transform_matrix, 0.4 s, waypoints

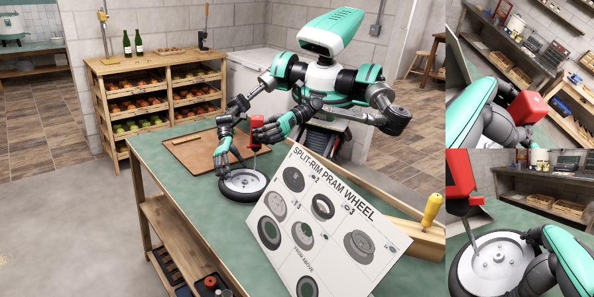R 726 -74 872, 11 63 -77, 99 0 14, 96, tips 17 -13 122, 21 106 124, 4 106 125, -12 107 122, -28 104 102. L 713 -4 1058, 41 -85 -33, -90 -43 0, 36, tips 16 -20 124, 20 -70 125, 4 -71 125, -12 -71 121, -27 -68 109. Base. Camera 1588 462 1523, -72 -50 -48, -57 82 0
right matrix: -0.094 0.990 0.109 0.726 0.777 0.004 0.630 -0.074 0.623 0.144 -0.769 0.872; gripper: 0.096; thumb: 0.017 -0.013 0.122; index: 0.021 0.106 0.124; middle: 0.004 0.106 0.125; ring: -0.012 0.107 0.122; little: -0.028 0.104 0.102
left matrix: 0.139 -0.902 0.409 0.713 -0.300 -0.432 -0.851 -0.004 0.944 -0.004 -0.330 1.058; gripper: 0.036; thumb: 0.016 -0.020 0.124; index: 0.020 -0.070 0.125; middle: 0.004 -0.071 0.125; ring: -0.012 -0.071 0.121; little: -0.027 -0.068 0.109
base: 0.000 0.000 0.000

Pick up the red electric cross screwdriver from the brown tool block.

right matrix: -0.084 0.991 0.102 0.727 0.779 0.001 0.627 -0.074 0.622 0.132 -0.772 0.863; gripper: 0.088; thumb: 0.012 -0.008 0.123; ring: -0.015 0.100 0.123
left matrix: 0.142 -0.900 0.412 0.716 -0.298 -0.436 -0.849 -0.003 0.944 -0.002 -0.330 1.047; gripper: 0.021; thumb: 0.018 -0.060 0.108; index: 0.021 -0.048 0.118; middle: 0.005 -0.058 0.121; ring: -0.012 -0.066 0.121; little: -0.026 -0.067 0.109
